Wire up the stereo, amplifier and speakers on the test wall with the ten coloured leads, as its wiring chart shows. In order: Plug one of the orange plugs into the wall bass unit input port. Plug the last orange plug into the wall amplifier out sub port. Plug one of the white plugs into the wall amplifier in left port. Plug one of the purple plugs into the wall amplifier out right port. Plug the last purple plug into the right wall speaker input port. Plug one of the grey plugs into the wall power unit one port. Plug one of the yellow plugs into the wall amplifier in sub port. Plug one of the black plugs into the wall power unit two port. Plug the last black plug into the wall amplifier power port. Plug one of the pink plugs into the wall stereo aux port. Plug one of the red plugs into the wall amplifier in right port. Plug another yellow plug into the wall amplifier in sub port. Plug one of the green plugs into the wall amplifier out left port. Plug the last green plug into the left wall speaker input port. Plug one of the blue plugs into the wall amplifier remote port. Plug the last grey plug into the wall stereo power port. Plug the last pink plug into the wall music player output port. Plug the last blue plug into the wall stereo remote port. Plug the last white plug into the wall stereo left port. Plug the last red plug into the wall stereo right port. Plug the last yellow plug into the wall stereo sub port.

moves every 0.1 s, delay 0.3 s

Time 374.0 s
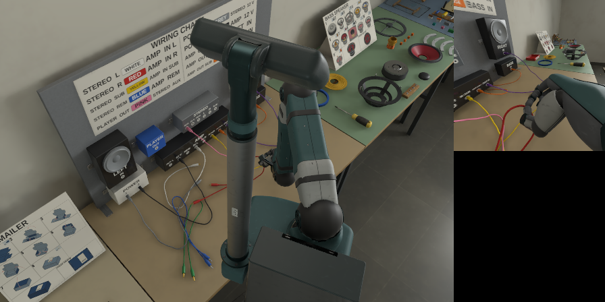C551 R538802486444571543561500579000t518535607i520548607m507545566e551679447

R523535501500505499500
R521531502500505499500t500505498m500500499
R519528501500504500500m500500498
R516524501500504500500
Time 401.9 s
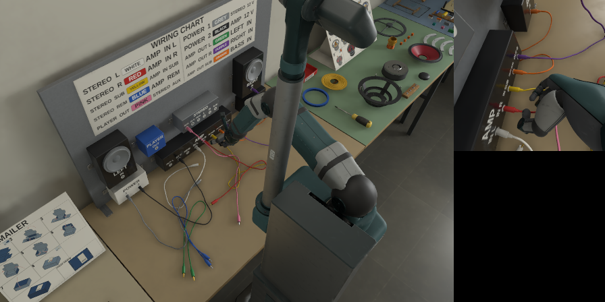C551 R488817520423562513560565548012t518529607i517568608m506544574e539694455

hold
R501498499
R504490496
R507480493500501500500
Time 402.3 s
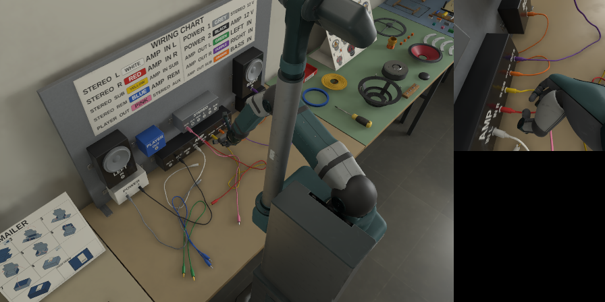C551 R489816519423562514560564547011t517529607i517566608m506544574e539692454

R510471490
R511466488
R512460486
R514456485499501500500
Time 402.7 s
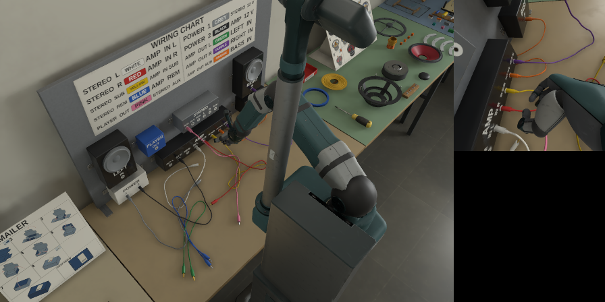C551 R492810517423562514560565547010t517529607i517565608m506544574e540687453

R514456485
R513458486
R512462487500500500500
R510467488
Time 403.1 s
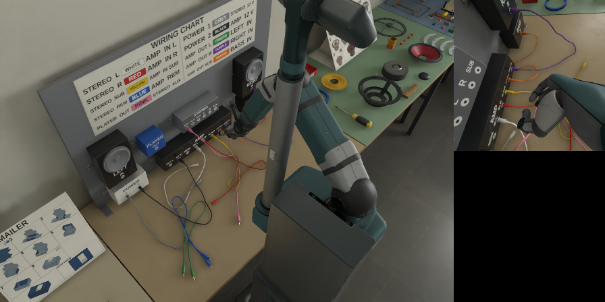C551 R498792511423562515561565546010t517529607i517565608m506544574e545670447

R508472490499501500500
R507477492
R504486495
hold
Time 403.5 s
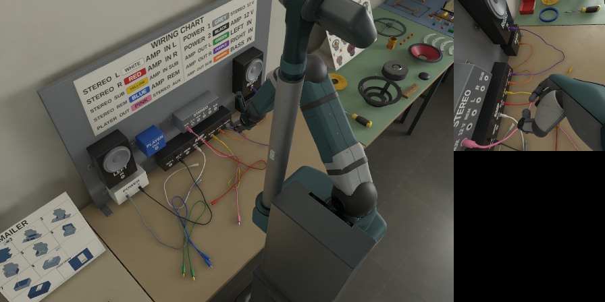C551 R503776505423562516561564546010t517529607i517565608m506544574e551655439

hold
hold
B501500500
B507500500
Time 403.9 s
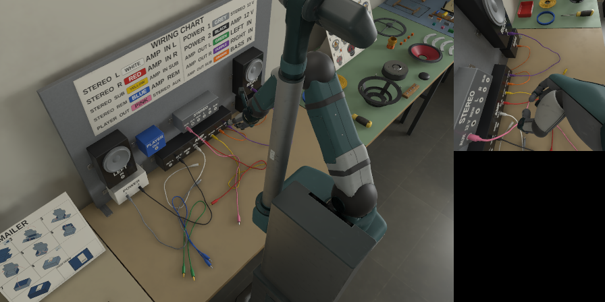C551 R504771504423562516562565545010t517529607i517565608m506544574e554650435

B518500500
B530500500
B542500500
B551500501
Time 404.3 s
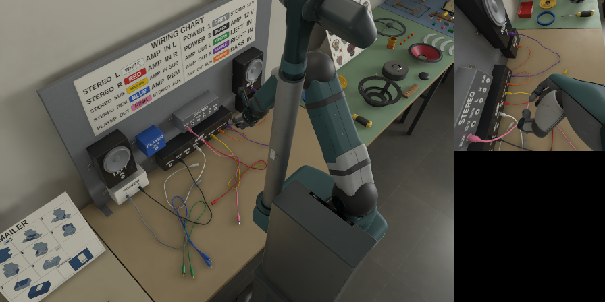C551 R505771505423562516562564545010t517529607i517565608m506544574e555650436

B558500501
B562500501
B563500502
B561500502
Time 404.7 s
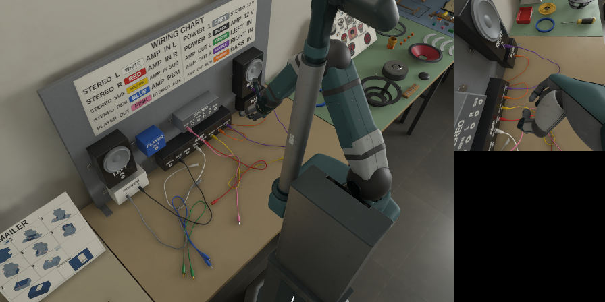C551 R519771518423562516562565545010t517529607i517565608m506544574e567650448

B557500502
B550500501
B541500501
B529500501
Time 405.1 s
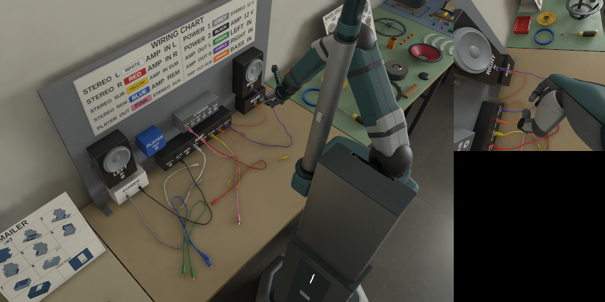C551 R538771537423562515561565545010t517529607i517565608m506544574e586650467

B517500501
hold
hold
hold
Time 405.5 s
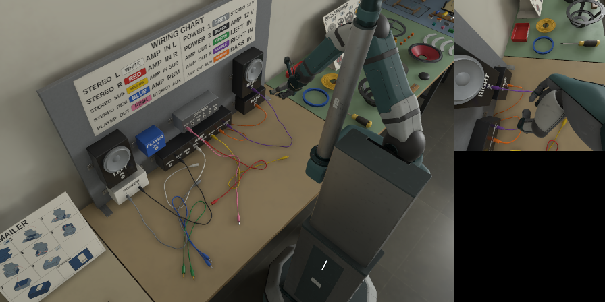C551 R549771549423562515561565545010t517529607i517565608m506544574e599650479

hold
hold
R494505497
R486510493499499501500
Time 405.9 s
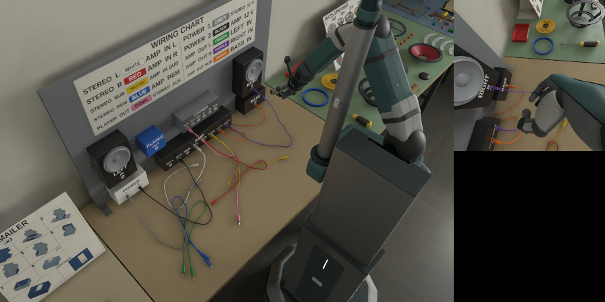C551 R549771549423562515561565546010t517529607i517565608m506544574e600650480

R480514491499498501500
R476517490499497501500
R470522487499497502500
R464526485499497502500
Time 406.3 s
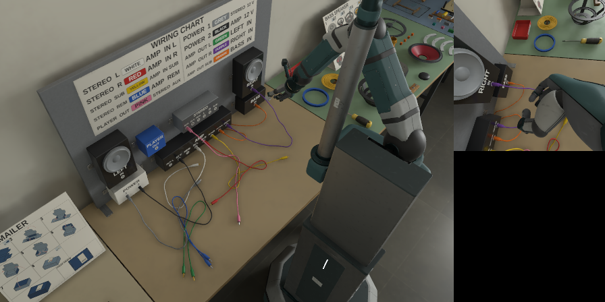C551 R545774547423562514560565546010t517529607i517565608m506544574e598652481

R460529483498497502500
R457531481498497502500
R456532480498497502500
R455533480498497502500
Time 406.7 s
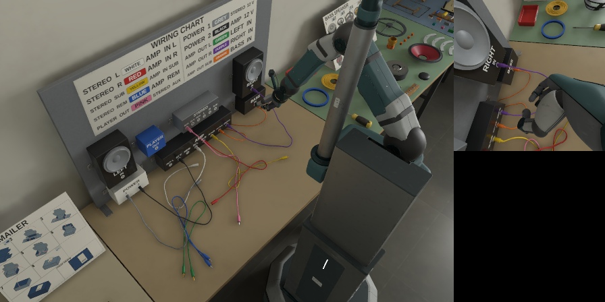C551 R531785541421560509557568547010t517529607i517565608m506544574e589659483

R455532480498497502500
R456532480498497502500
R458530481498498502500
R461528482498499501500
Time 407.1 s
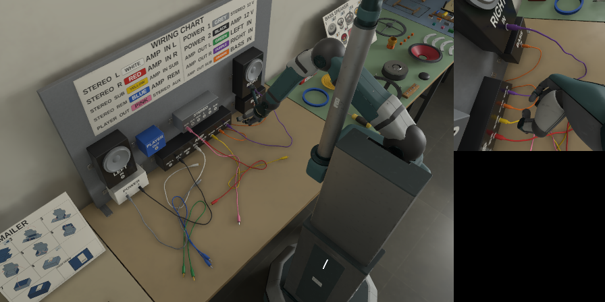C551 R512799533419558503552571547010t517529607i517565608m506544574e576673483

R465525485498499501500
R469522488499499501500
R472518493499499501500
R474515498500498501500
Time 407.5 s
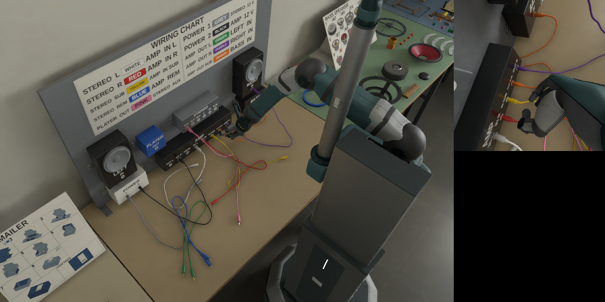C551 R493812525418557498550574546010t517529607i517565608m506544574e565688480

R478512501
R481509503
R483506503500499500500
R484505502
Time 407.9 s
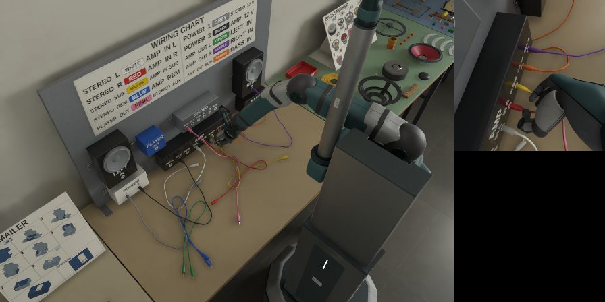C551 R482820522417556496548575546011t517529607i517566608m506544574e560701477

R486503501
Rt500504500i500501501
R488500500502498502500
hold
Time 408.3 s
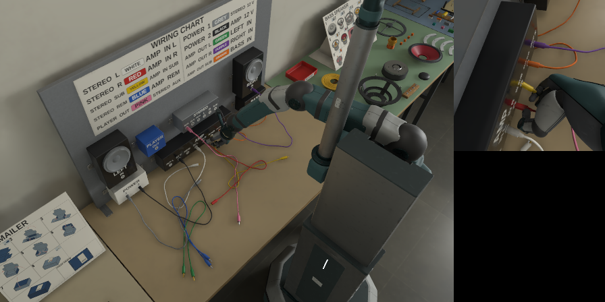C551 R479823523418557495549575545010t517529607i518565607m506544574e559708477

Rt500500499i500499501
Rt501507496i501493498m500500497
Rt502514492i503487494
Rt502520489i503483492m500500497
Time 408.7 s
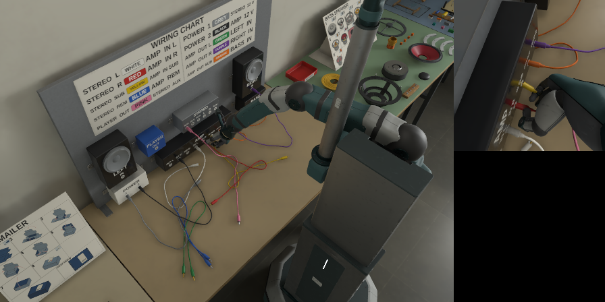C551 R479823523418557495549575545008t517532607i518565606m506544574e559709477

Rm500500497
R491500501t502518490i501490497m500500497
R493501503t502517490i501494500m500500497
Rt502517490i500494501m500500497
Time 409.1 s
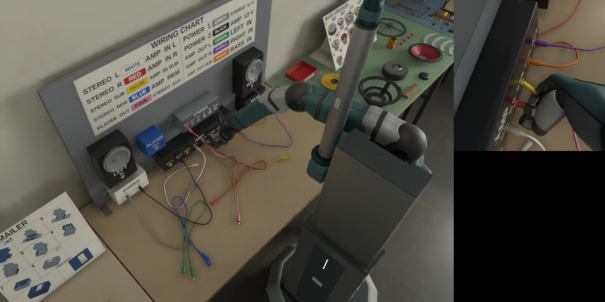C551 R478822523417556495548575545000t518536605i520554600m506544571e559709477

Rt502519488i500495501m500500497
Rt502520487i501492499m500500497
Rt503521486i502491497m500500497
hold
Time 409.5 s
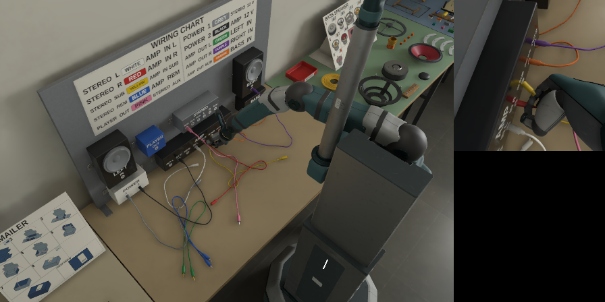C551 R478822523417556495548575546000t518538606i520550601m507544567e559708477

R491502502t503522486i502490497m500501498
hold
Rt503522485i502490496
R491502503
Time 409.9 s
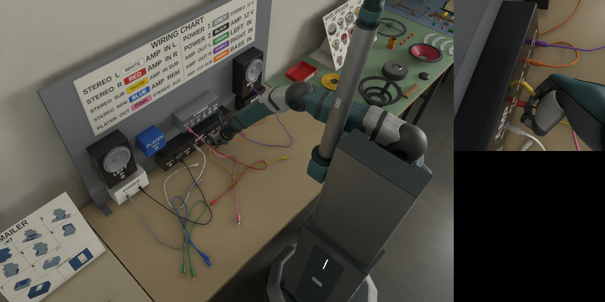C551 R478822523417556495548575546000t518538606i520549601m507544564e559708477

hold
R494502500
R496501498
R496502500
R495502501t503522485i502489495
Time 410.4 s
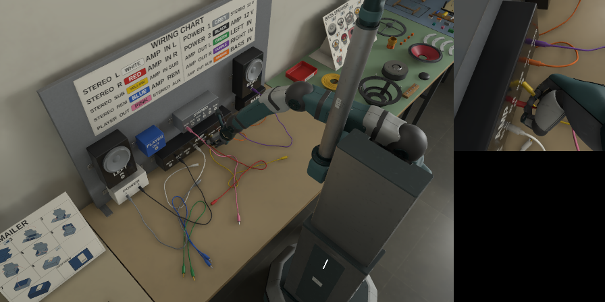C551 R478822523417555495548575546000t518538607i520549602m507545563e559708477

R493503501
R491504501500499500500
R489503501
R488502501
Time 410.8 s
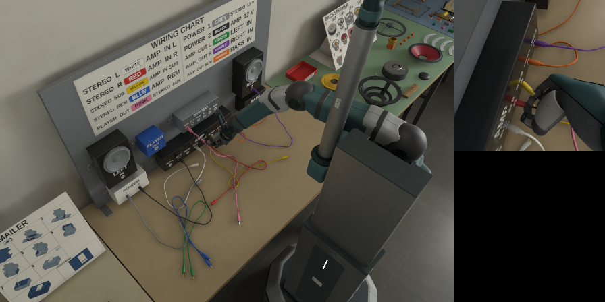C551 R478822522417556495547575546000t518538607i520550603m507545563e559707477

R488501501
R489500502
R489500504
R490501505
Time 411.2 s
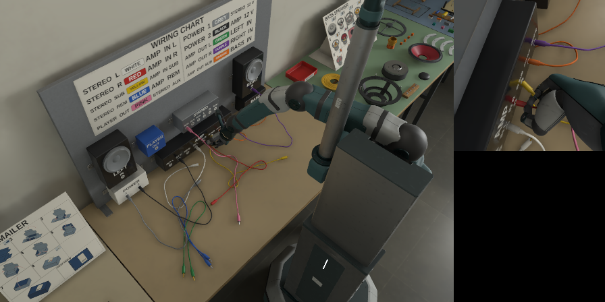C551 R478822522417556495548575546000t518538607i520550602m507545563e559708477

R489502504
R488504503
R487504502
R486503502t503523484
R487502502
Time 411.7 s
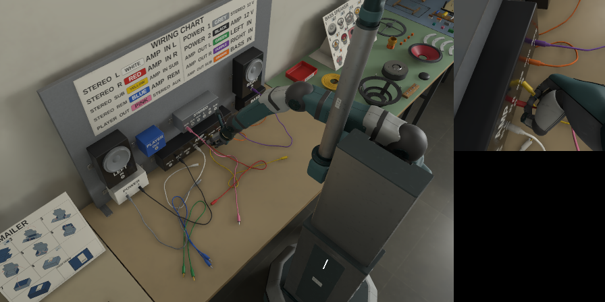C551 R478822522417556495548575546000t518538607i520550602m507545563e559708477

hold
R488501503
hold
hold
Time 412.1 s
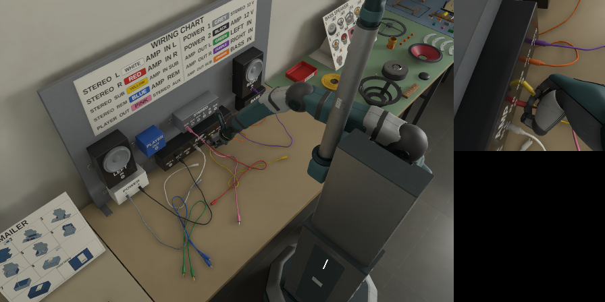C551 R478822522417556495548575546000t518538607i520550602m507545563e559709477

R492501501
R496500499
R494501498
R492503499
R490501500i502488493
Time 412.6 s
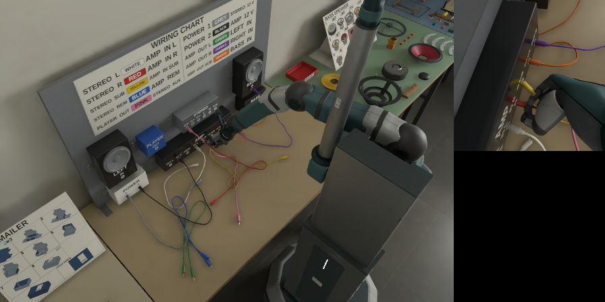C551 R478822522417555495548575546000t518539607i520550603m507545563e559708477

R489500500
R489499502
R490499504
R491500505
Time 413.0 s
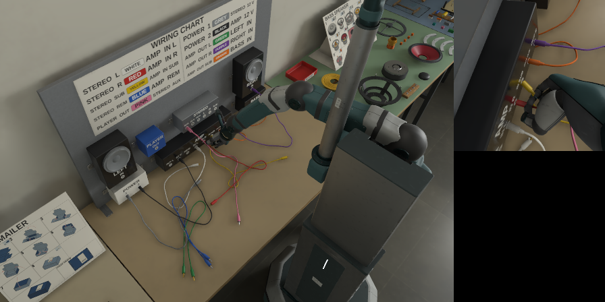C551 R478822522417556495548575546000t518540607i520551603m507545563e559708476

R490502505
R489504504
R487504503
R486503502
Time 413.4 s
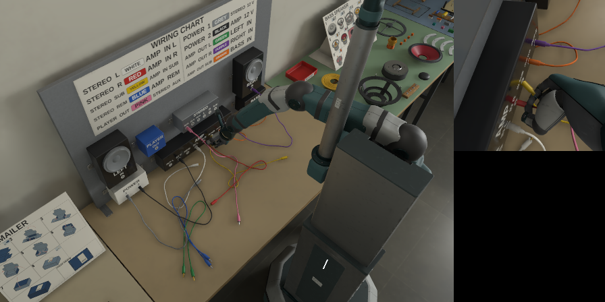C551 R478822522417556495548575546000t517540607i520551603m507545563e559708476

R485502502
R485500502i502487495
R486498503
R486500504
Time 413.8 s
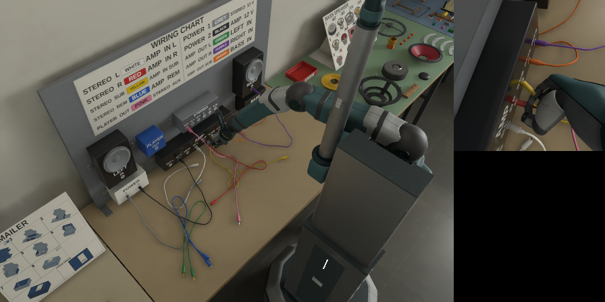C551 R478822522417556495548575546000t517540607i520551602m507545563e559708476

R487501504
R487502504
hold
hold
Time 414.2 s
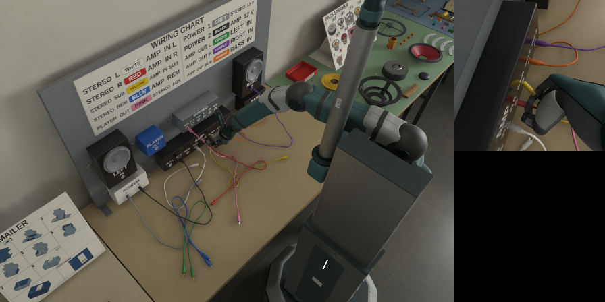C551 R478822522417556495548575545000t517540607i520551603m507545563e559708476

R492501501
R496500499
R494499499i503487493
R492498500
R492498502
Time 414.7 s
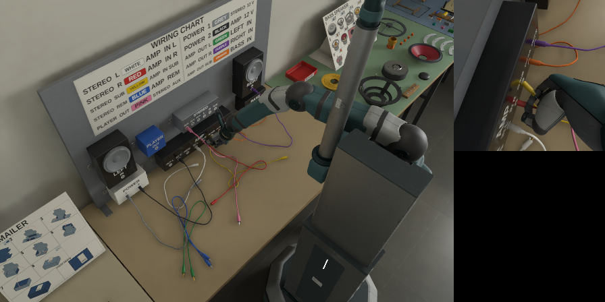C551 R478822522417556495548575546000t517540607i520551603m507545563e559708477

R492499505i503486492
R491502505
R490504505
R488505503
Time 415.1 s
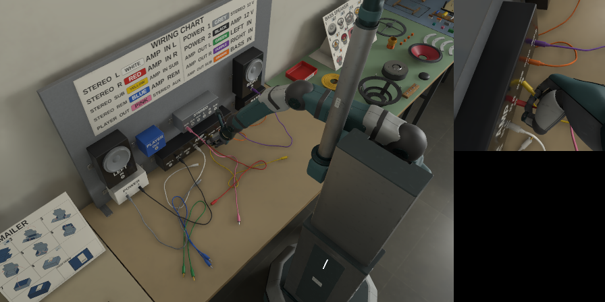C551 R478821522417556495548575546000t518540607i520551604m507545563e559707476

R486504501
R485502501
R484499501
R486498503
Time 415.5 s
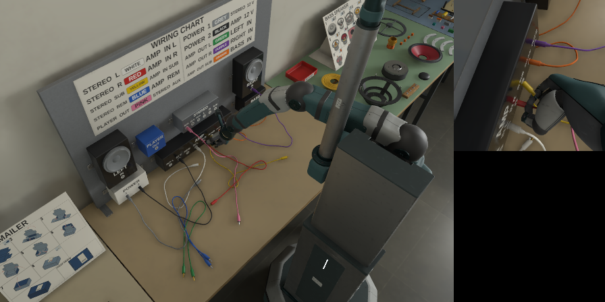C551 R478822522417556495548575546000t517540607i520550603m507545563e559708477

R487498506
R488499506
R489501507
R487502505
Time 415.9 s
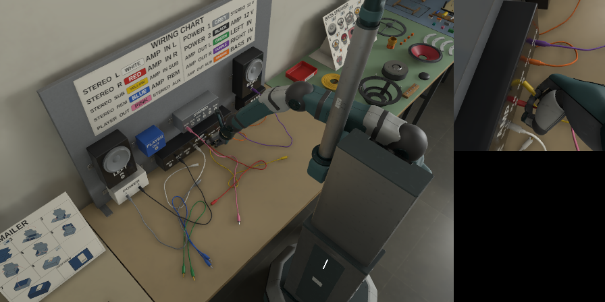C551 R478822522417556495548575545000t517540606i520551603m507545563e559708476

R486501503
R485501503
R486501504
R486501503
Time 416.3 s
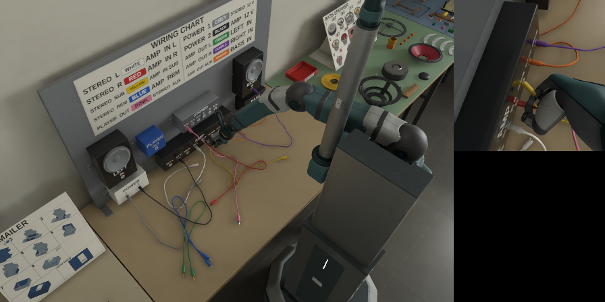C551 R478822523417556495548575545000t517540606i520551603m507545563e559708477

hold
R487501503t503520486i502488494
R493501501t503518488i502490495
R498500499t503517490i502491497
R499501498t502516490i501492497
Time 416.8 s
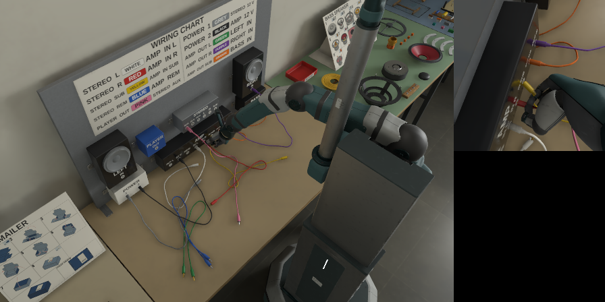C551 R478822523417556495548575545000t517540606i520551603m507545563e559708477

Rt502515491
Rt502514491
Rt502513492i501493497
Rt501508495i500497499m500499502
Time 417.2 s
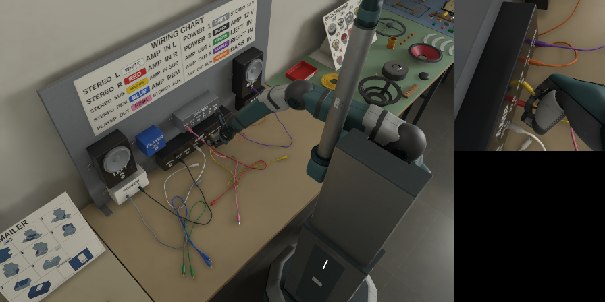C551 R478821522417555495547575546000t518540607i520551605m507545563e559706476

Rt500497498i499507502m500500506
Rt500490500i498513503m500499509
Rt500489500i498514503m500500506
Ri498513503
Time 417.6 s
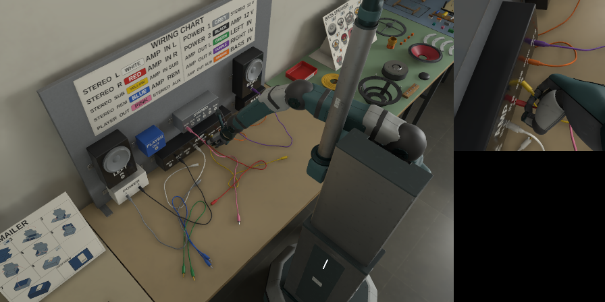C551 R478822522417556495547575546000t518540607i520551605m507545563e559706476

Rt500496500i499508502m500500502
Rm500500503
R499497502
R503495501i500499500
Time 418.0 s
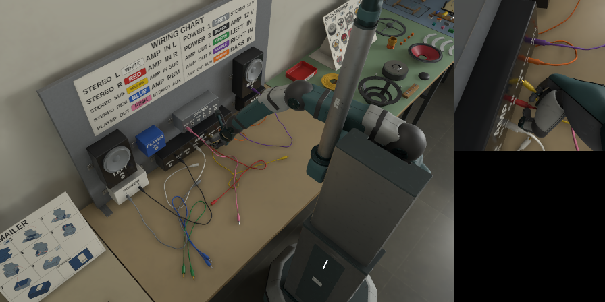C551 R478822521417556495548575546009t518530607i517565607m507544571e559707476

R509493500501500500500i500498500
R515490499i501497499
R519488498501501500500i501496499
R519487499
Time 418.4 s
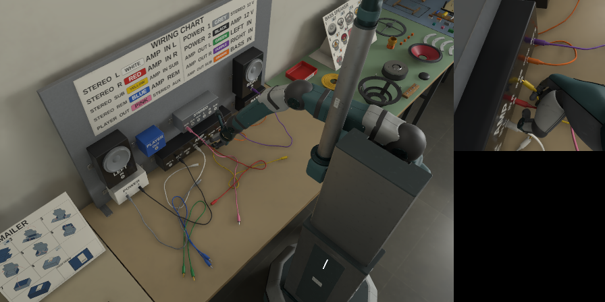C551 R479822521417556495548575546013t518529606i517570609m507544574e559706476

R516490499500501500500i500497500
R509495499
R504498500
hold
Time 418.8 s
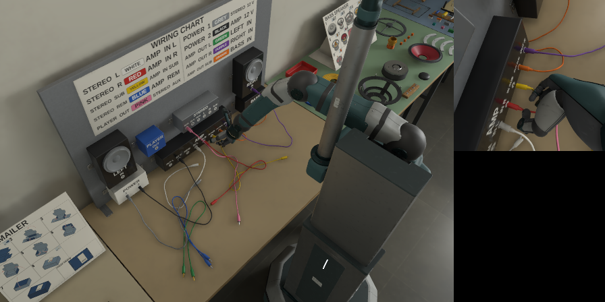C551 R486817521417555496548575546011t518529606i518566608m507544574e561697477

hold
hold
hold
hold
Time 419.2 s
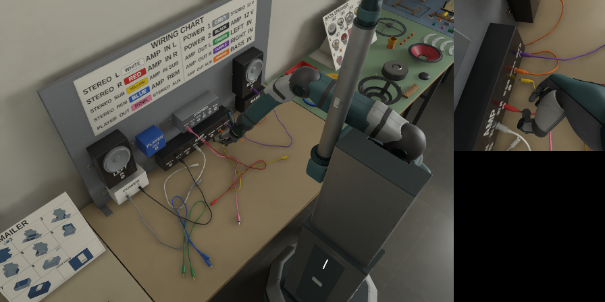C551 R488816521417555497548575545010t518529606i517565608m507544574e562694477

R494504502
R488507504500499500500
R483509504
R481510504500499500500
R483510503500499500500
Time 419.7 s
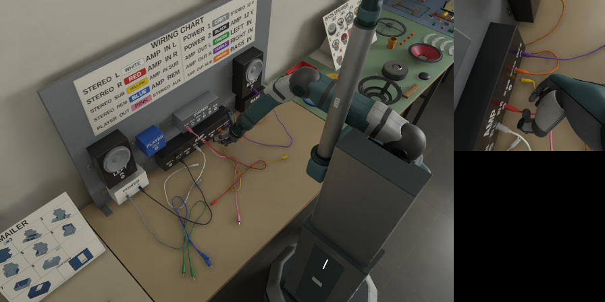C551 R487816521417555497548575545010t518529606i517565608m507544574e561696477

R485508502500499500500
R489506502
R492504501
R496502501
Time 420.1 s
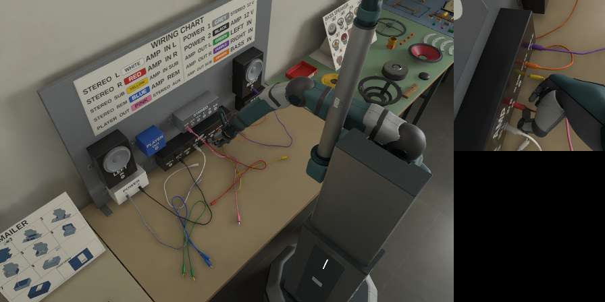C551 R480821523417556495548575546010t518529606i517565608m507544574e559705477

hold
hold
Rt500504500i501495500
hold
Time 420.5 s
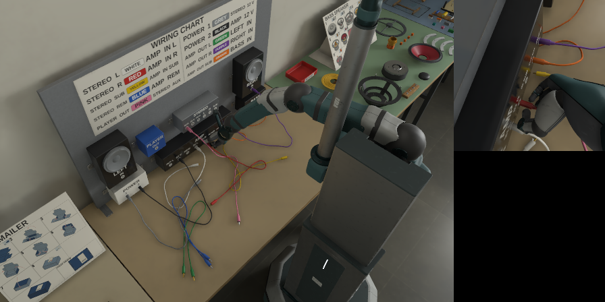C551 R476823523417556495547575546010t518529606i517565608m507544574e559710476

Ri501495500
Rt500503500i500495500
Ri500495500
Rt500502500i500497500
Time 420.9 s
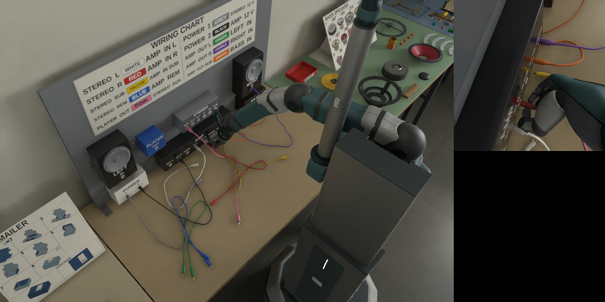C551 R476823523417556495547575546006t518531606i518561608m507544574e559710476

Rt500501498i501496497
Rt501510494i502489493m500500497
Rt502517489i504483488
Rt502518489i504483488m500500497
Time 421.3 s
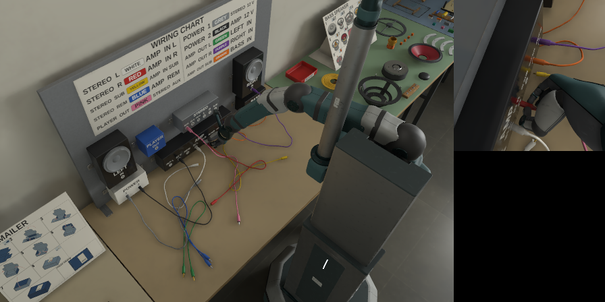C551 R476823523417556495547575546002t518534607i518557609m507544574e559710476

Rt502519489i504481488m500500497
Rm500500497
Ri504481487m500500497
Rm500500497
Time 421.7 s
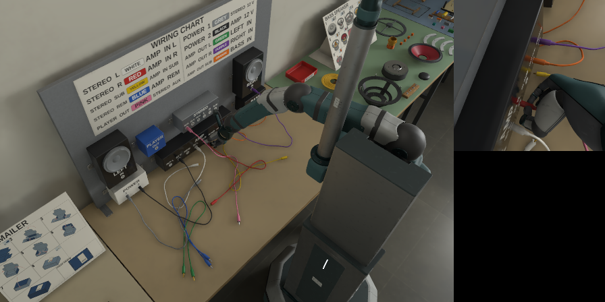C551 R476823523417556495547575546000t518535605i519556607m507544571e559710476

hold
Ri504481486m500500497
R500499500501499500500
R500499501m500500497
